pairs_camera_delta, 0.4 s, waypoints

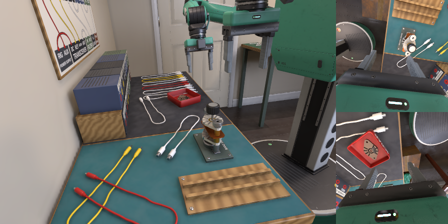R 139 -185 825, 12 97 20, 99 -14 10, 80. L 191 -115 474, 8 89 45, -99 14 -10, 80. Base. Camera 359, -7 -89 -46

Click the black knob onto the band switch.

done
